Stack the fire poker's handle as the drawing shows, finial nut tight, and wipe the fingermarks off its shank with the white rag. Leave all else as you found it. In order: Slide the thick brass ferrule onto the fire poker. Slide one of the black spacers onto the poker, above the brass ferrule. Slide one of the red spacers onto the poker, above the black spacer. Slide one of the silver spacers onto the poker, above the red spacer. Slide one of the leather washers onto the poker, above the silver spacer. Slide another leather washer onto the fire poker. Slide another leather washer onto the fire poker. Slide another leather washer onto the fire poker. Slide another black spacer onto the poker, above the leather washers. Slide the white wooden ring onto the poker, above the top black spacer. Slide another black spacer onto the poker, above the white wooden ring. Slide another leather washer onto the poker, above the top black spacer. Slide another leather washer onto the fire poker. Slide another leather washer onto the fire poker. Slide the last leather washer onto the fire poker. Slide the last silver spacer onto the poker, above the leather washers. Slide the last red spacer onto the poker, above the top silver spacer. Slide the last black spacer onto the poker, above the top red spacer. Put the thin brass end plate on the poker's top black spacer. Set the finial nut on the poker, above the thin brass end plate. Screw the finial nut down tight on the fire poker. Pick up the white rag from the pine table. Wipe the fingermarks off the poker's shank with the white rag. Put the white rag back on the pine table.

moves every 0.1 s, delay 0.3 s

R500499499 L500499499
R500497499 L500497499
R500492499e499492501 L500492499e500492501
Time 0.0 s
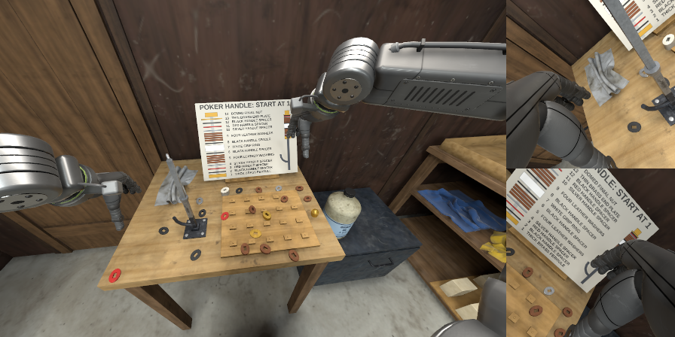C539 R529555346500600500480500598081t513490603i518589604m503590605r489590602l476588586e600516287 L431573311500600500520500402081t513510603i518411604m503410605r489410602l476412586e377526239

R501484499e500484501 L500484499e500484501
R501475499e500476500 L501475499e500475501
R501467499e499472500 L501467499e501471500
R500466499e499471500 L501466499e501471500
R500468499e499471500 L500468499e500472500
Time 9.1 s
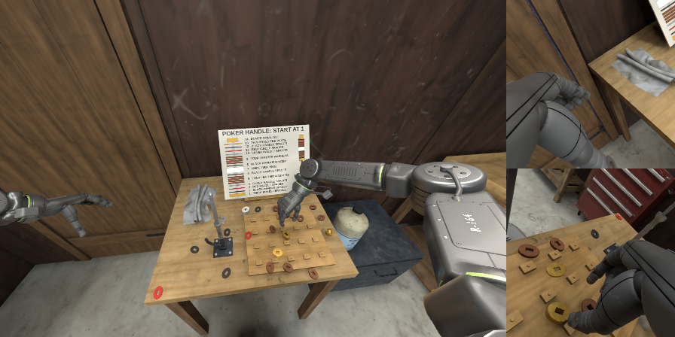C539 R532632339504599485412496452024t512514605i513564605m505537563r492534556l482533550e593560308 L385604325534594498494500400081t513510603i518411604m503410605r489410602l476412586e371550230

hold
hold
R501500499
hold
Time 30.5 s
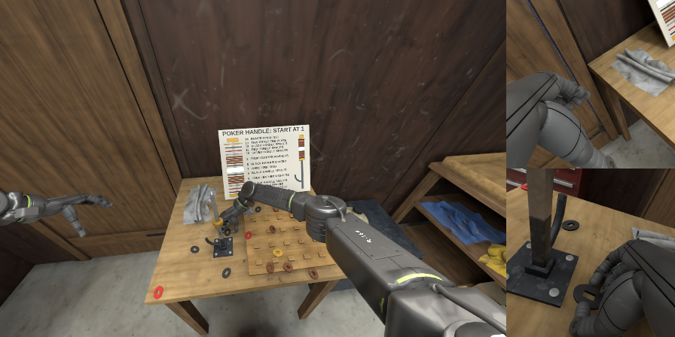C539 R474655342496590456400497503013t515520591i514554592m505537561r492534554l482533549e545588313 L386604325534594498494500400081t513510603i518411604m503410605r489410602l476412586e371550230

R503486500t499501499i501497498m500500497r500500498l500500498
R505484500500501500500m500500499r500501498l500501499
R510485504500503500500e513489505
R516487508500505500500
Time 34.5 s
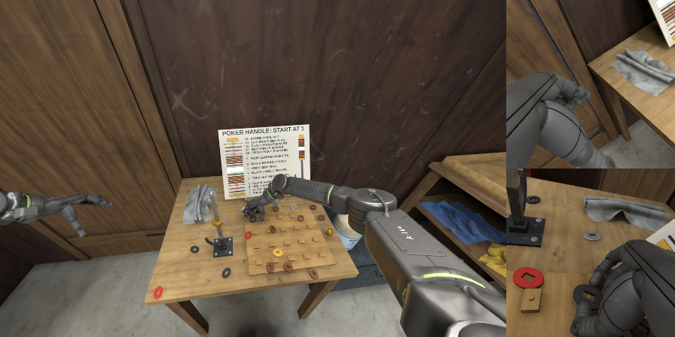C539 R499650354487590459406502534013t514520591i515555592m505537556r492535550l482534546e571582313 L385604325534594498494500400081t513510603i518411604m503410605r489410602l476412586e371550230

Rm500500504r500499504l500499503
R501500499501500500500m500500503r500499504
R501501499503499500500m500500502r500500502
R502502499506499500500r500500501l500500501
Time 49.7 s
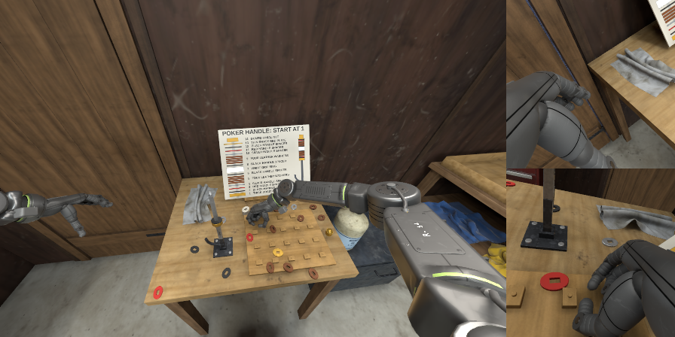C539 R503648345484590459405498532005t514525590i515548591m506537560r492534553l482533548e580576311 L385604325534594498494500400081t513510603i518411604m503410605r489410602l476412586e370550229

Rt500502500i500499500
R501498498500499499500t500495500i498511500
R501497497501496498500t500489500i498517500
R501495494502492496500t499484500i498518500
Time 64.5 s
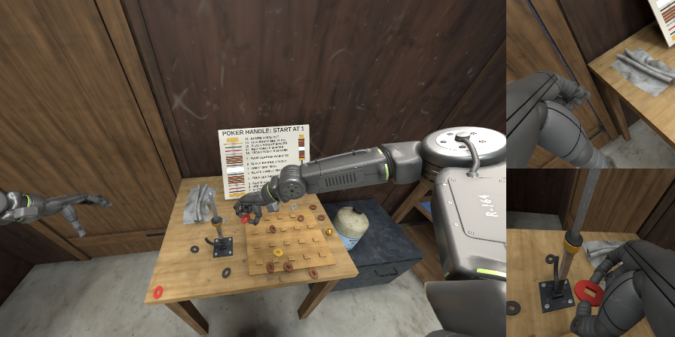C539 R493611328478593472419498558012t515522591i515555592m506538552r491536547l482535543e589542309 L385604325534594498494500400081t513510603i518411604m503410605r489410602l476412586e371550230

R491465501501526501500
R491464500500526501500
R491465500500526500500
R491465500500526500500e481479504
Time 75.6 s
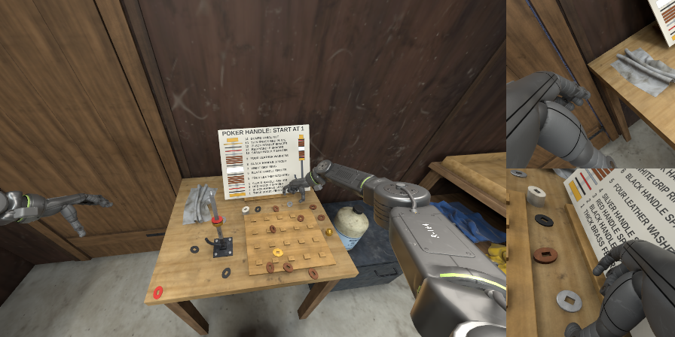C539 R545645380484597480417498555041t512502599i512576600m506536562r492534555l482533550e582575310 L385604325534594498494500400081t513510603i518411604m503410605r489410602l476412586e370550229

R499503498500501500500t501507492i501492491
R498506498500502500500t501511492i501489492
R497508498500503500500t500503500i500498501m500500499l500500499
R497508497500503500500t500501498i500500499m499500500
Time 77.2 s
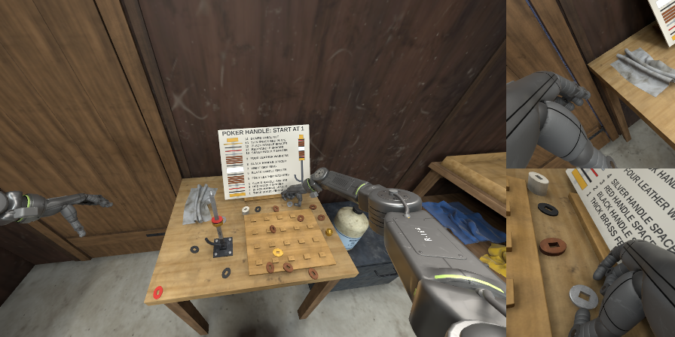C539 R543654378483597480419498558023t513514590i513564591m505536562r492533556l482533550e581580310 L385604325534594498494500400081t513510603i518411604m503410605r489410602l476412586e370550229

hold
hold
hold
Rt500504500i500495500
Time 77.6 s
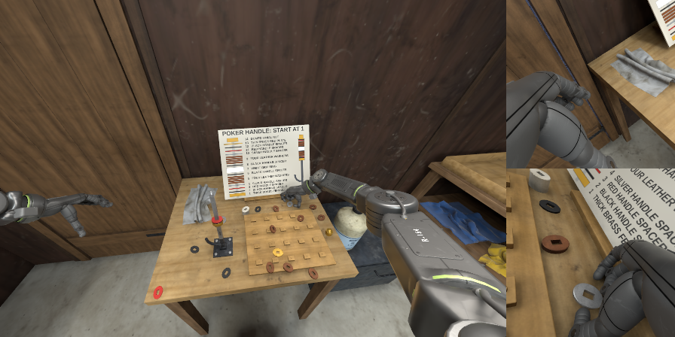C539 R542655378483597480419498558023t513515590i513564591m505536562r492533556l482533550e580581310 L385604325534594498494500400081t513510603i518411604m503410605r489410602l476412586e370550230

hold
hold
Rt500503501i500495501
hold
Rt500503501i500495500
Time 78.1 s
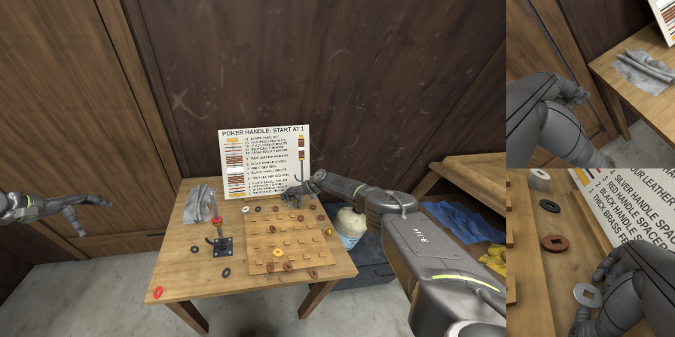C539 R542655378484597480419498558019t514517590i514560591m505536562r492533556l482533550e579581310 L385604325534594498494500400081t513510603i518411604m503410605r489410602l476412586e370550230

Rt501503500i501494499
Rt501504500i501494500
Rt500501500i500499500
Rt499502499i500498498m500500499r500500499l500500499
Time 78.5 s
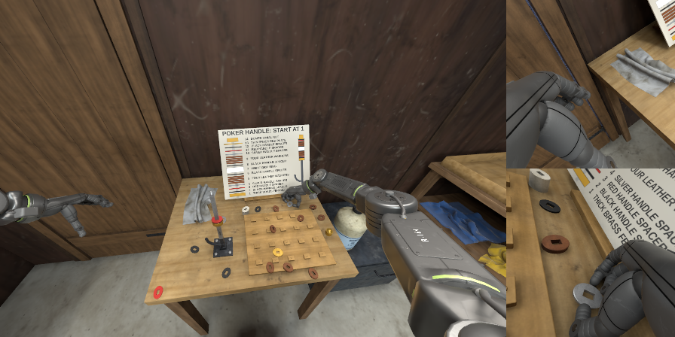C539 R542655378484597480419498558014t514519590i514555592m505536562r492533556l482533550e579581310 L385604325534594498494500400081t513510603i518411604m503410605r489410602l476412586e370550230

Rt499503499i500497498m500500497r500500497l500500498
Rt500504499i501495498
R500499498m500500497l501500498
R500497498m500500497r500500498l501500498
R500493498
R501489498t499502499i501495498m500500498r500500498l500500498
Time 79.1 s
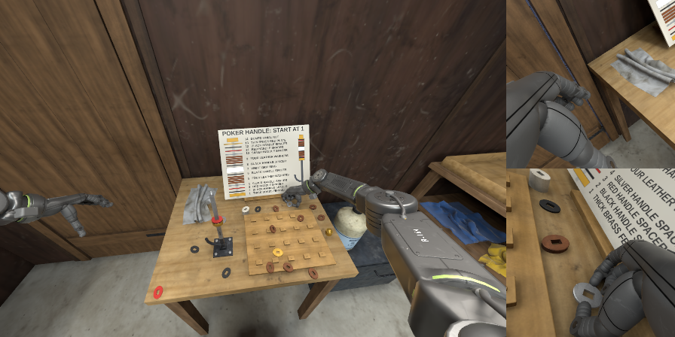C539 R542655378483597480419498558012t515521590i515555592m505536559r492533553l482533548e579581310 L385604325534594498494500400081t513510603i518411604m503410605r489410602l476412586e370550230

R500485498t499501499m500501499r500501498l500501499
R499483496r500501499
R496484492m500500501l500501500
R490487485
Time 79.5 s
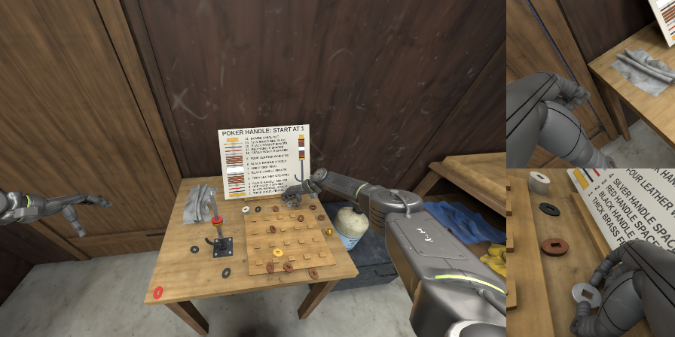C539 R542653378483597480419498558012t515521591i515555592m505536556r492533551l482533546e581580309 L385604325534594498494500400081t513510603i518411604m503410605r489410602l476412586e370550229

R485489477
R480492469
R478495466
R479497468500500501500
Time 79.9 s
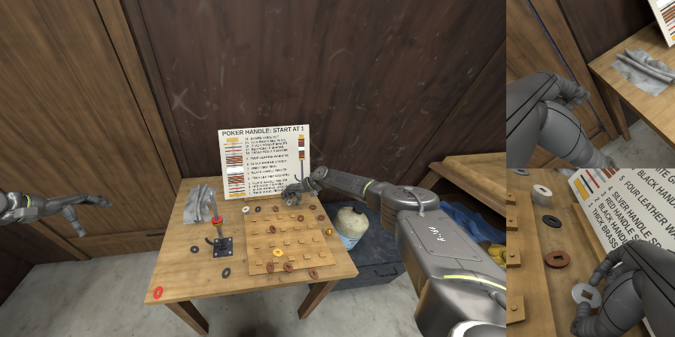C539 R540649375484597480419498558012t514521591i515554592m505537557r492534550l482534546e586576308 L385604325534594498494500400081t513510603i518411604m503410605r489410602l476412586e370550229

R483499474t500502498m500500499
R488499482t500503498i501495498r499501499l500500499
R493500489m500501498
Ri500495498
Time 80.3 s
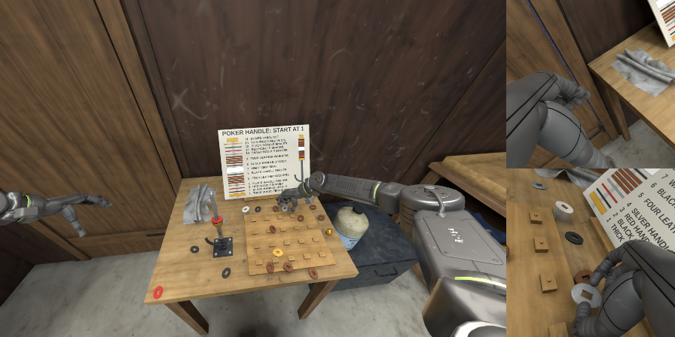C539 R533647366484597481419498558012t514521591i515554592m505537557r492534550l482534546e593572305 L385604325534594498494500400081t513510603i518411604m503410605r489410602l476412586e370550230

R499500497t499501499i500496499
Ri500496498m500500501
Rr500500501l500500501
hold
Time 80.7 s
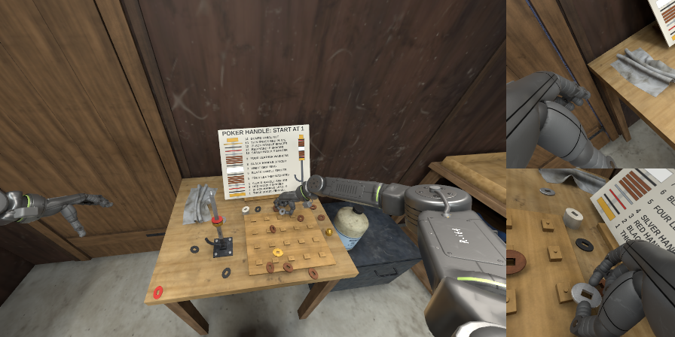C539 R531647362483597480419498558012t515521591i515555592m505537555r491535550l482534545e595571304 L385604325534594498494500400081t513510603i518411604m503410605r489410602l476412586e370550230

hold
R500500498499500500500
R498500496
R496501493497501501500
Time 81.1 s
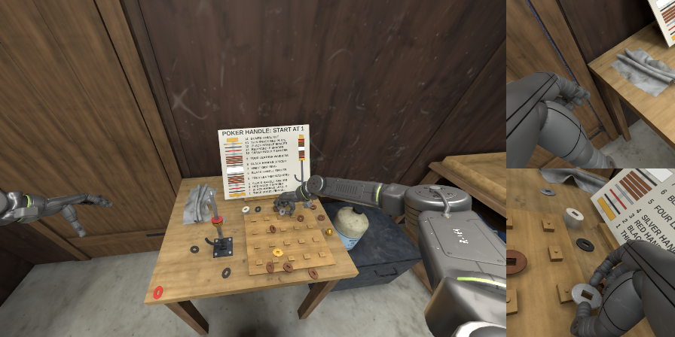C539 R531647362483597480419498558013t514521591i514554592m505537556r491535551l482534546e595571304 L385604325534594498494500400081t513510603i518411604m503410605r489410602l476412586e370550230

R493502490496500501500
R493503489496500502500
R493504490497500502500
R496504493498500501500
R498504496
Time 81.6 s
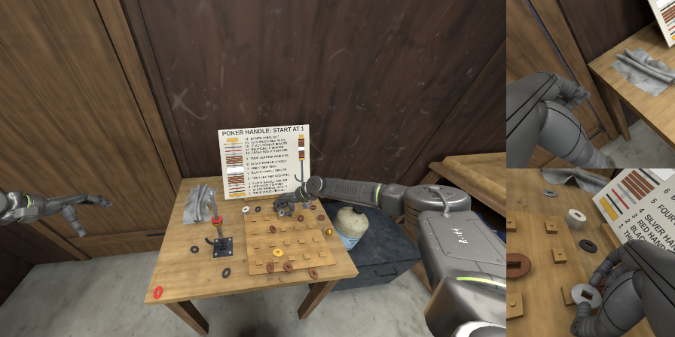C539 R530648361482596478419499559013t514521591i514554592m505537556r491535551l482534546e594571304 L385604325534594498494500400081t513510603i518411604m503410605r489410602l476412586e370550230

R499504498499500500500
R500503499
hold
hold
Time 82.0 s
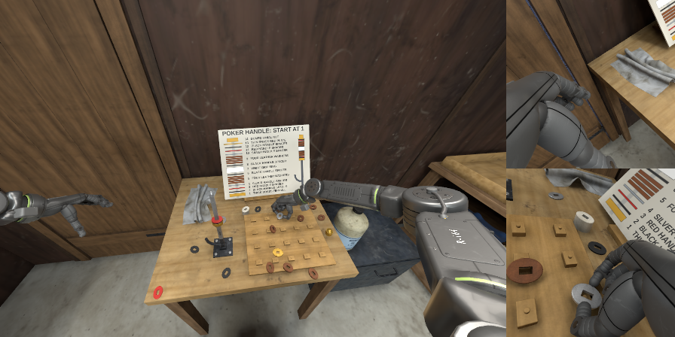C539 R528649358481595475419499558013t514521591i514554592m505537556r491535551l482534546e594573304 L385604325534594498494500400081t513510603i518411604m503410605r489410602l476412586e370550230

hold
hold
Ri501497499m500500501
Rt500501500i500499500
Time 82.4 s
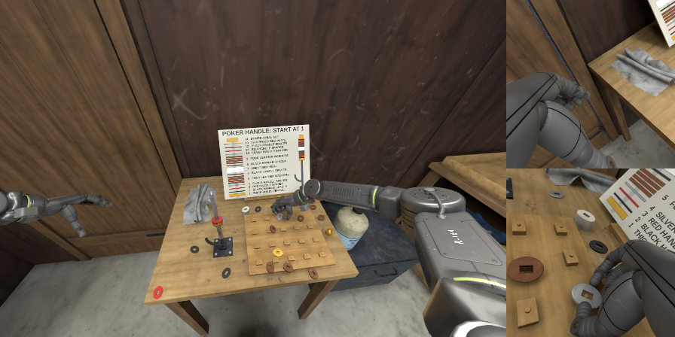C539 R528650358481595474419500558013t514521591i514555592m505537556r491535551l482534546e594573305 L385604325534594498494500400081t513510603i518411604m503410605r489410602l476412586e370550230

Rt500499500i500501500m500500499
Rt500498500m500500499
Rt500497500i500502500
Rt499497500i499503500
Rt499496500i499506500m500500501r500500501l500500501
Rt499499500m500499504r500499502l501499502
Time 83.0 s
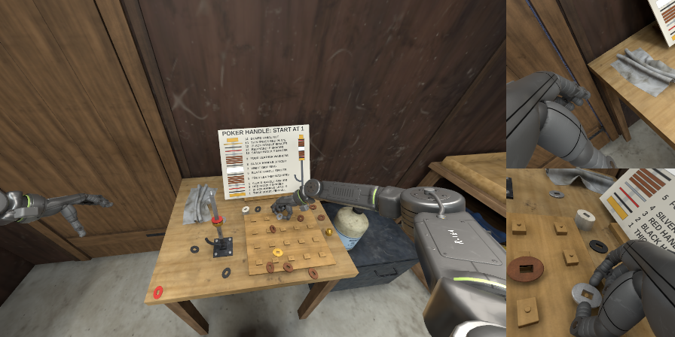C539 R528650358481595474419500558014t514520591i515555592m505537556r491535551l482534546e594573305 L385604325534594498494500400081t513510603i518411604m503410605r489410602l476412586e370550230

Rm500500504r500499503l501499502
Rt500501500m500500504l501499502
Rm500500503r500500502
R500501499500498501500r500500502l500500502
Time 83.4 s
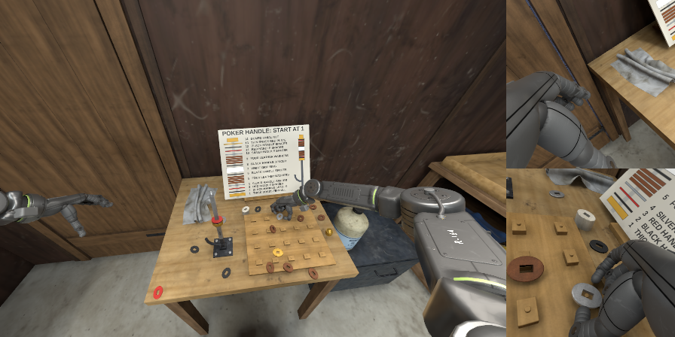C539 R528650358481595474419500558020t513516591i514561592m505537557r491535552l482534547e594573305 L385604325534594498494500400081t513510603i518411604m503410605r489410602l476412586e370550230

R500502498499497502500
R500503498498495503500
R501504498498494503500
R501503498498495503500
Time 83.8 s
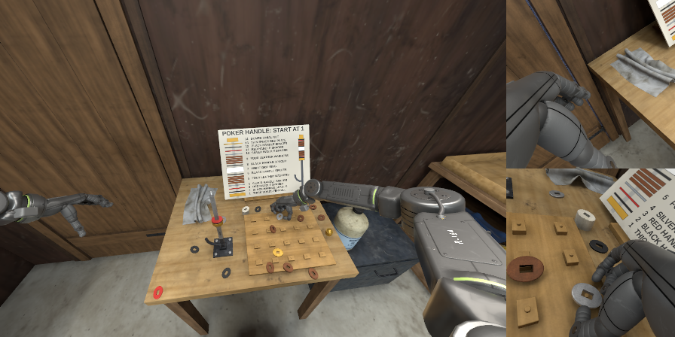C539 R528650358481595474419500558020t513517591i514562592m505537562r491534554l482533549e593573305 L385604325534594498494500400081t513510603i518411604m503410605r489410602l476412586e370550230

hold
hold
hold
hold
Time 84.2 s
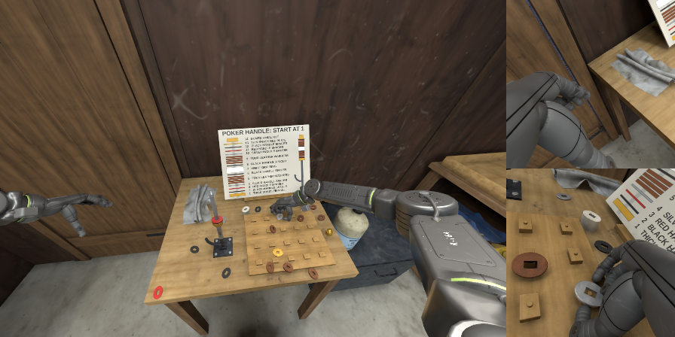C539 R528651358480594471415498553020t513517591i514562592m505537562r491534555l482533550e592576305 L385604325534594498494500400081t513510603i518411604m503410605r489410602l476412586e370550230

R500499500
R500498500
hold
hold
R500499499
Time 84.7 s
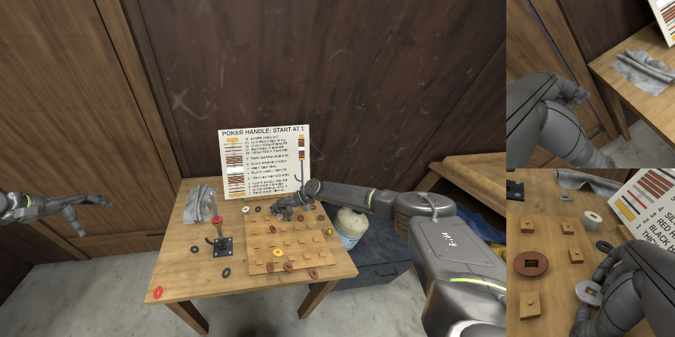C539 R528652358479593470415498552020t513517591i514562592m505537562r491534555l482533550e592577305 L385604325534594498494500400081t513510603i518411604m503410605r489410602l476412586e370550230

hold
R500499499500499500500
hold
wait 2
Rt501503500i501497500
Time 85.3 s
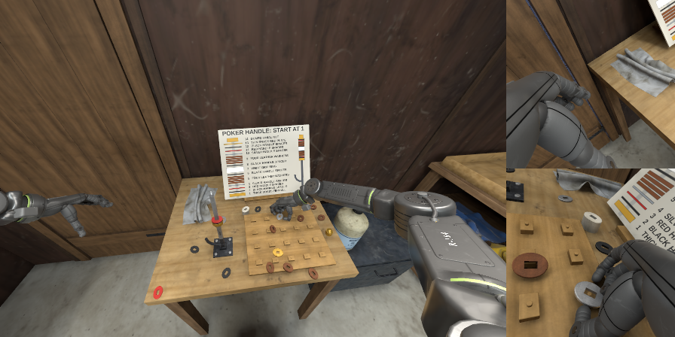C539 R527651358479593470415498552020t513517591i514562592m505537562r491534555l482533550e592577305 L385604325534594498494500400081t513510603i518411604m503410605r489410602l476412586e370550230

Rt501505500i501494500
hold
Rt500499500i500494500
Ri501494500
Rt500500499i500498499
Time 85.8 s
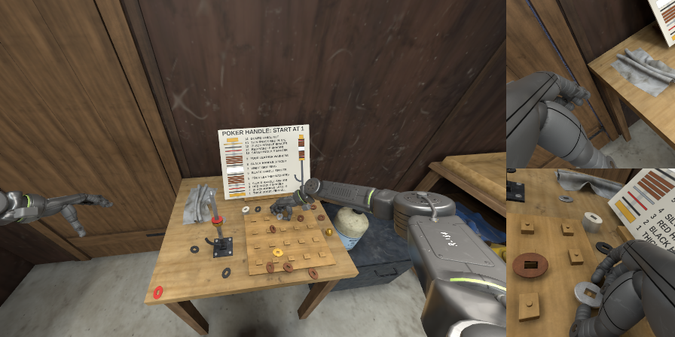C539 R527651358480593470414498552016t514519591i514559592m505537562r491534555l482533550e592577305 L385604325534594498494500400081t513510603i518411604m503410605r489410602l476412586e370550230

Rt500504499i500497498m500500499r500500499l500500499
Rt501507498i501496497m500500497r500500497l501500498
hold
R500497499t500507498i501493497m500500497l501501498
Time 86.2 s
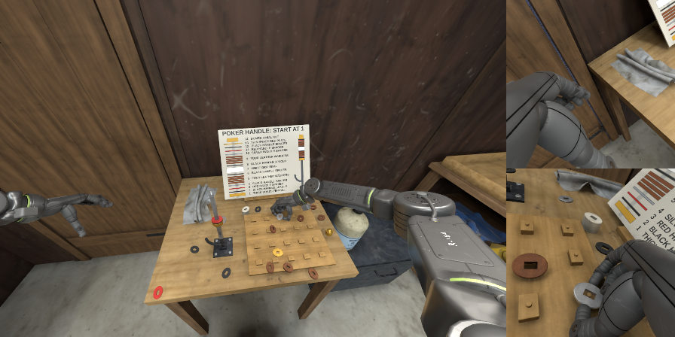C539 R527651358480593470414498552015t514518591i515554593m505537562r491534555l482533550e592577305 L385604325534594498494500400081t513510603i518411604m503410605r489410602l476412586e370550229

R499494499t500506498m500500497r500500498l501500498
R497485497501502500500r500500498l500500498
R494476495501504500500m500500497r500500498l500500498
R488465490500508500500
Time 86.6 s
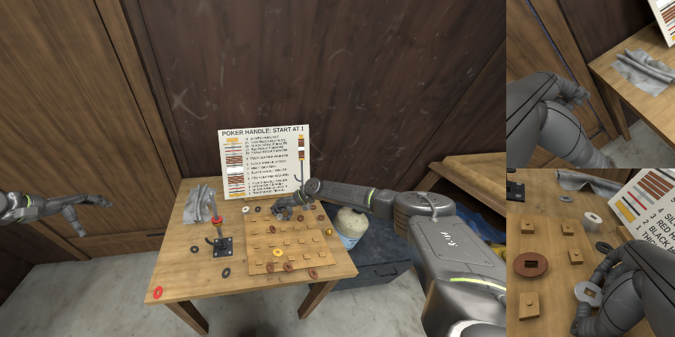C539 R527651358480593470414498552013t514521591i515555592m505537559r491534553l482533548e591577305 L385604325534594498494500400081t513510603i518411604m503410605r489410602l476412586e370550230

R481457485500512500500m500500498r500500498l500500498
R473449481500517500500m500500498r500501498
R468445477500520500500e508444502
R464442474500521501500e500441504
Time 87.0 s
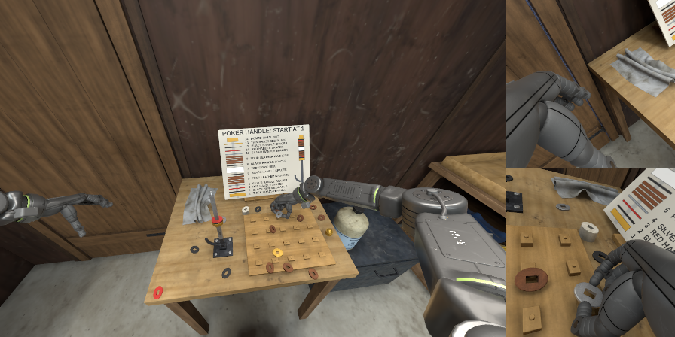C539 R526645356479593472417498555012t514521591i514555592m505537555r492534550l482533545e595572304 L385604325534594498494500400081t513510603i518411604m503410605r489410602l476412586e370550229

R463441472499522501500m500501499r500501499l500501499e498448502
R462441471499522501500
R462441472499523501500
R463441474500524501500
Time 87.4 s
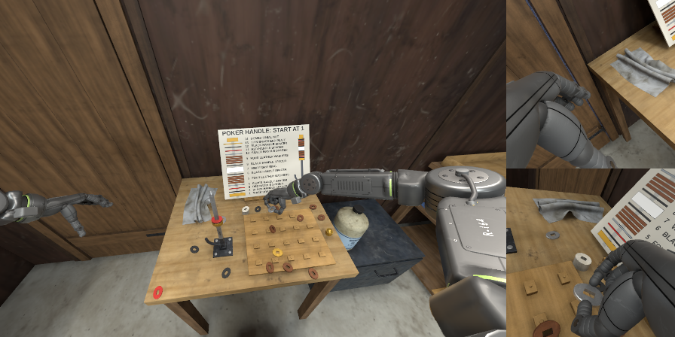C539 R516629351475594477429498571011t514522590i514555592m505537554r492535549l482533544e598556304 L385604325534594498494500400081t513510603i518411604m503410605r489410602l476412586e370550230

R463441475501524501500
R463441475501524501500
R462441475501523501500e467470515
R462444475500522501500e460464515
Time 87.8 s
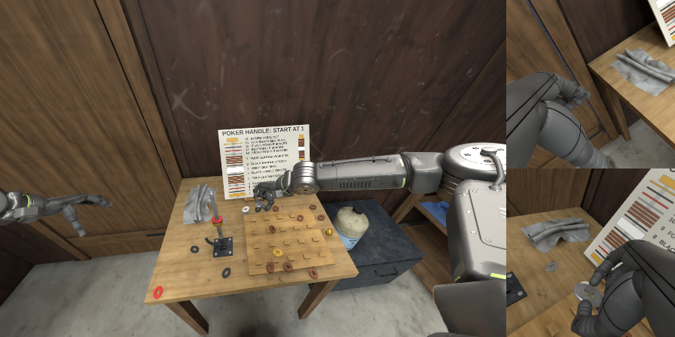C539 R504610342470594483448499586011t514522590i514555592m505538553r492535548l482534543e597546304 L385604325534594498494500400081t513510603i518411604m503410605r489410602l476412586e370550230

R462449476500520501500e453458513
R464459479500517501500e453462510
R468470483500513500500e456470508
R476482488500508500500e466482506
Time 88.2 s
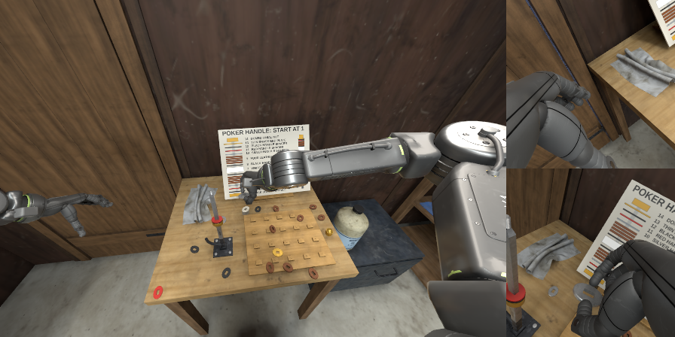C539 R491591335466594492472498596011t514522590i514555592m505538553r492535548l482534543e588538309 L385604325534594498494500400081t513510603i518411604m503410605r489410602l476412586e370550230

R483491493e477490504
hold
R496499498t499501499i501494497r500501499l500501500
Rt499499500i501496498m500500501r499500500
